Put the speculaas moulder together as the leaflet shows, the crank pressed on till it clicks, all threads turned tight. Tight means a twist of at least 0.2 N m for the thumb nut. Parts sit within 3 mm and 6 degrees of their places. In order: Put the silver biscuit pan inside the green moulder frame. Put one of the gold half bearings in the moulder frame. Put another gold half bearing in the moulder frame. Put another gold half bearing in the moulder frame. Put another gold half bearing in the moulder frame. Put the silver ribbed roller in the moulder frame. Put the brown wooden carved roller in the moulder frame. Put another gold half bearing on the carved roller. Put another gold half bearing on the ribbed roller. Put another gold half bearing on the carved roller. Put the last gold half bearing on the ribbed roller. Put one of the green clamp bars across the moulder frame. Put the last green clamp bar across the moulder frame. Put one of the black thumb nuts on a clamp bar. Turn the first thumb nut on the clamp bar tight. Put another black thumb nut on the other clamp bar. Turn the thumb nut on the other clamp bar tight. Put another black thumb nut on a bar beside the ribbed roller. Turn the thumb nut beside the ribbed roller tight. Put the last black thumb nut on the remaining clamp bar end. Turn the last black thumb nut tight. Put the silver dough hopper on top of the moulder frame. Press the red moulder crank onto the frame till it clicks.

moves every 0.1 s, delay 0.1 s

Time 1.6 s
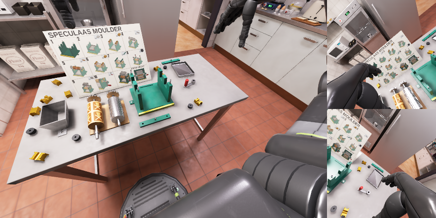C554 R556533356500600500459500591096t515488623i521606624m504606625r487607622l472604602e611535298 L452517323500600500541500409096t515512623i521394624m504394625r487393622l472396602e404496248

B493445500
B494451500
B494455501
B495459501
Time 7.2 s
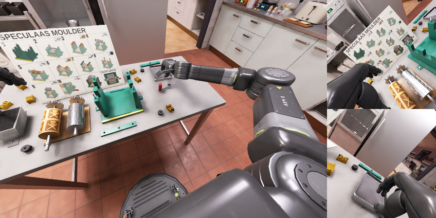C554 R506601396487591540471458586021t515529624i524565626m506565625r490540566l478539560e590555321 L392562303500600500523500403096t515512623i521394624m504394625r487393622l472396602e369534208

R501516499t500502500i500497500m500498500r500501500l501500500e498505501
R501516499t501509497i500495498m500495498r500500499l500500499e498505501
R500514499t502519492i499490496m500491496r500500497l500500497e497505501
R500512498t500501500i500499500m500499500r501500500l500500499
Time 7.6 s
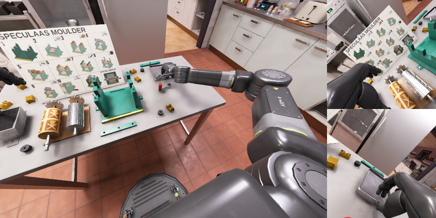C554 R506608396487591540471458586007t516538622i523559624m506560624r490540565l479539559e590557321 L392562303500600500523500403096t515512623i521394624m504394625r487393622l472396602e369534208

R500506499t500505499i499498500m500498500r500500499l500500499
Rt499487505i501506503m500506504r500500502l500500502
Ri501505501m500505502
Rt499490503i501505501m500505502
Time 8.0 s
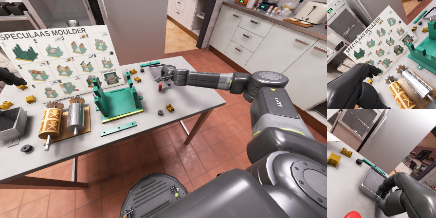C554 R506610396487591540471458586007t516538623i523560625m506560625r490540565l478539559e589559321 L392562303500600500523500403096t515512623i521394624m504394625r487393622l472396602e369534208

Ri500502500m500501500
R501498499t500506500i500495500m500495500
Ri500495500
Ri500495500m500495500
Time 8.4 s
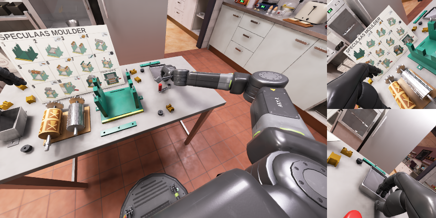C554 R506610396487591540471458586010t515535625i524560626m506560626r490540566l478539559e589559321 L392562303500600500523500403096t515512623i521394624m504394625r487393622l472396602e369534208

Rt500505500i500494500m500494500
Rt500504500i500494500m500494500
Rm500499500
Rt502518493i497490496m499491495r500500499l501500499
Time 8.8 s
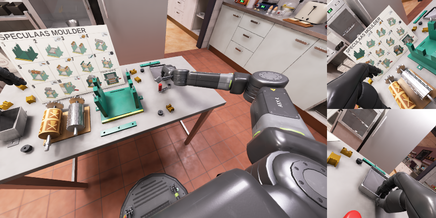C554 R506610396487591540471458586001t515539625i525556626m506556627r490540566l478539559e589559321 L392562303500600500523500403096t515512623i521394624m504394625r487393622l472396602e369534208

Rt505535480i495482491m499482489r500500497l501500497
Rt508546468i494476486m498476484
Rt508543469i495475486r500500497l501500497
Rt508542471i496474486m500475484r500500497l501500498
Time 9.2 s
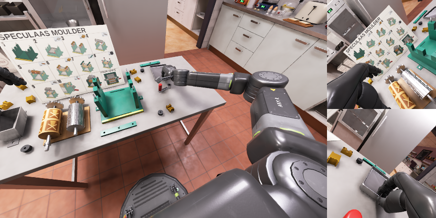C554 R506611396487591540471458586000t515544623i523555626m505555626r490540563l479539557e589559321 L392562303500600500523500403096t515512623i521394624m504394625r487393622l472396602e369534208

Rm498475484l500500498
Rr500500497l500500498
hold
Rr500501497l500501498
R500496499
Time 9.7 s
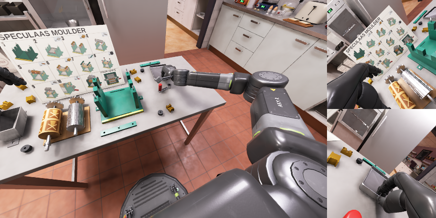C554 R506611396487591540471458586000t516544623i524555626m506555626r491540559l479539554e589559321 L392562303500600500523500403096t515512623i521394624m504394625r487393622l472396602e369534208

R500486499
R500472499500500500500r499501499l500501499
R501457499
R500447498e503476500
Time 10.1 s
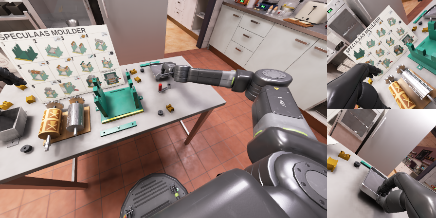C554 R506604396487591540471458586000t516544623i524555626m506555626r490541557l478541552e590557321 L392562303500600500523500403096t515512623i521394624m504394625r487393622l472396602e369534208

R498442496499499500500r500501499l500501499
R495441492
R488445483499499499500
R481452474499499499500
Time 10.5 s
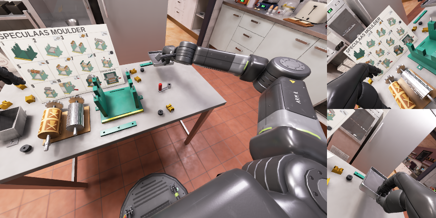C554 R505581393487591538470459586000t516544623i524555626m506555626r490542556l478542551e591547321 L392562303500600500523500403096t515512623i521394624m504394625r487393622l472396602e369534208

R474463464498499499500e487480505
R470474458497499499500e484481506
R467483454497499499500e479485508
R466488453497498499500e475488509
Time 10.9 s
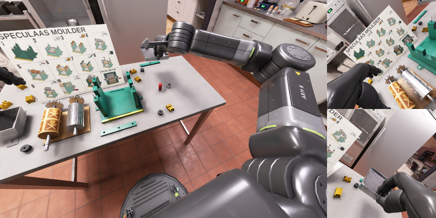C554 R494568379488593535468463587000t516544623i524555626m506555626r490542556l478542551e587539322 L392562303500600500523500403096t515512623i521394624m504394625r487393622l472396602e369534208

R466491453497498499500t506541472m498475483r500501500e473488509
R466491452497498499500e467487509
R466491452498499499500e464485508
R466491452498499499500
